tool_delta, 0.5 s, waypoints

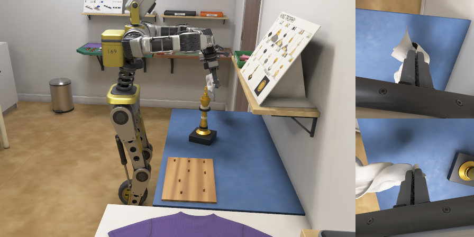R 210 498 1616, 26 97 1, 4 0 -100, 2. L 209 495 1791, 22 98 0, 96 -22 -18, 3. Base. Camera 751, 1 41 91, 100 -2 0

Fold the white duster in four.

R512502490500500500498 L501504491500501490497 B500500500
